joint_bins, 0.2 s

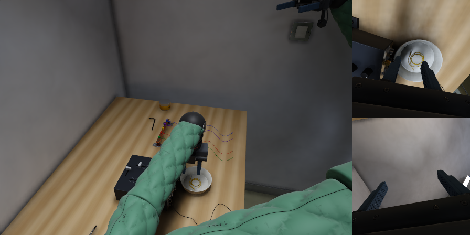R joints 33 43 -4 122 -73 63 -17, 677 -226 540, 29 95 -11, -94 30 14, 110. L joints 46 58 -66 120 64 -90 -165, 607 283 60, -3 3 -100, -68 -73 0, 44. Torso joints 762. Camera 122 668 758, 67 -45 -59, -57 -82 -2

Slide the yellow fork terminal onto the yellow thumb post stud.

128 128 128 128 128 128 128 255 127 128 127 127 127 129 126 33 128
